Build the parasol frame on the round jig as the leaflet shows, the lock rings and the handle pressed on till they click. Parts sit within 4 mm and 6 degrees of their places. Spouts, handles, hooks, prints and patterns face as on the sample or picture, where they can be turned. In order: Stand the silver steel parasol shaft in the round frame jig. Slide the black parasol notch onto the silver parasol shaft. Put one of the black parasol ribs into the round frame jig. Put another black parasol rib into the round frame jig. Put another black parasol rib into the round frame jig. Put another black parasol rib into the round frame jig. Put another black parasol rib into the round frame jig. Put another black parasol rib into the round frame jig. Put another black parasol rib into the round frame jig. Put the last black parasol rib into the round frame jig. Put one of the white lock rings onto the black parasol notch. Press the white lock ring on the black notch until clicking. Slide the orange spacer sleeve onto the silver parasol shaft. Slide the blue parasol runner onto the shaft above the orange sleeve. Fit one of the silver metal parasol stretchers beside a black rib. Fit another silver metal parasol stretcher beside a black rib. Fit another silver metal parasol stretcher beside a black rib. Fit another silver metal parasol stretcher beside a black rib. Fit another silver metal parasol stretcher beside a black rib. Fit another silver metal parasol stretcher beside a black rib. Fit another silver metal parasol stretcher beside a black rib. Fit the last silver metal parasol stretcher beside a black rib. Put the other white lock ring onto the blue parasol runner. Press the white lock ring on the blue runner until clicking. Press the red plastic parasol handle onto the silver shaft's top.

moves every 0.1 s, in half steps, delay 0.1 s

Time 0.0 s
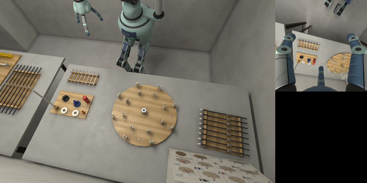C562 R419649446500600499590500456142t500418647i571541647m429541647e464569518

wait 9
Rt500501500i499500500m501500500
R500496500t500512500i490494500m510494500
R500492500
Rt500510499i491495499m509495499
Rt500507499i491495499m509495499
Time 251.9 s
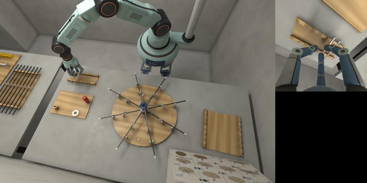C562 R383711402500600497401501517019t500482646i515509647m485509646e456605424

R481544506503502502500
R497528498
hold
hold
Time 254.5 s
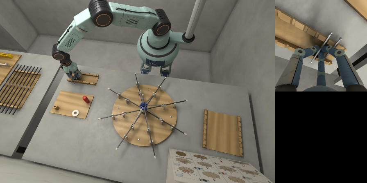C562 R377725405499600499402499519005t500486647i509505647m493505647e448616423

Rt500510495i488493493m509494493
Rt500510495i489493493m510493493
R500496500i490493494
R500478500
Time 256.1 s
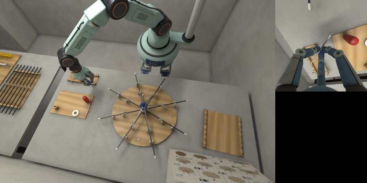C562 R415704377515599503416514447001t500489646i506504646m494504646e469599412

R592486432492450484500
R592486432492450484500
R593486433489448484500
R592486432488450483500
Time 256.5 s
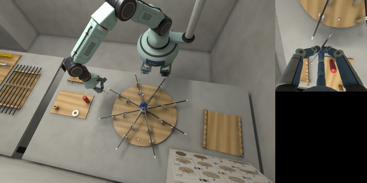C562 R435701362524597505444518419001t500489646i506504646m494504646e477597406

R592486432488450483500
R593486430485450484500
R592486432485452484500
R592486432485452484500
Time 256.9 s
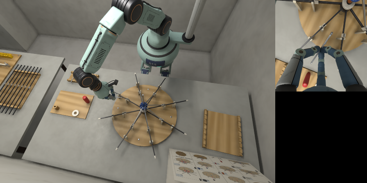C562 R456698347533594507481513403001t500489646i506504646m494504646e484597400

R592490434483452482500
R586502442485458484500
R573514453487468488500
R552526471492480491500
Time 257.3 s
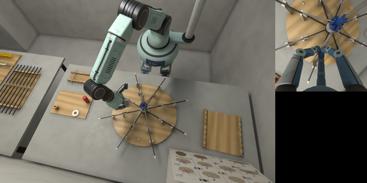C562 R475697333541591509515503401001t500489646i506504646m494504646e490600394

R529532492495492496500
R512522501
hold
hold
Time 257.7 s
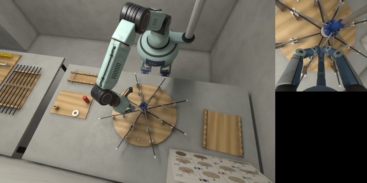C562 R481702331542590509522499402001t500489646i506504646m494504646e492602391

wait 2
R503502500500500497500
R506506499501500496500
R507510500502500494500
R507514500502500494500
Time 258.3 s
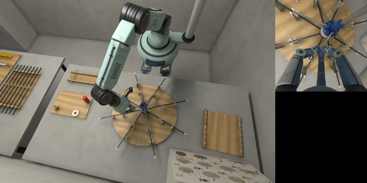C562 R481702331544589509521499402001t500489646i506504646m494504646e491603390

R504518501
R502518501
R502514501
R500508500
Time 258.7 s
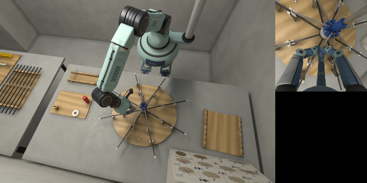C562 R482706331546588510521499402001t500489646i506504646m494504646e490605389

R500504500
hold
hold
hold
Rt500505498i495496497m505497497
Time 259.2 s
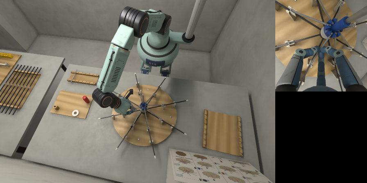C562 R483707331546588509521499402001t500489646i506504646m494504646e490606389

Rt500501500i499500500m501500500
Rt500498500i502501500m498501500
Rt500496500i504502500m496502500
Rt500493499i508504499m493504499
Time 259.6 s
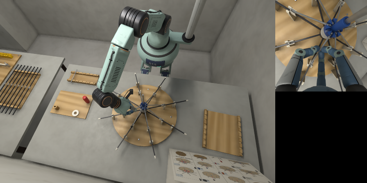C562 R483707331546588509521499402005t500487647i507505647m492505647e490606389

Rm493503500
Rt500498500
hold
R496490499
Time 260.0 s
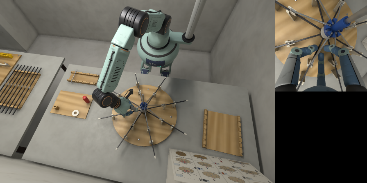C562 R483707331546588509521499402019t500481646i514509646m486508646e490606389

R485470496t500501500
R473456499502502501500
R462454507503506502500
R443466522508518506500
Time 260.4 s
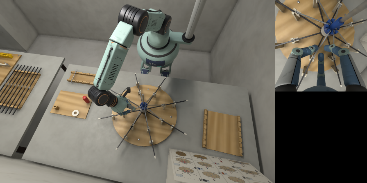C562 R479701331546588510521500402019t500482647i515509646m485509646e490604390

R421486545513532512500
R407504563518542516500
R403510569520546517500
R401512568518548519500
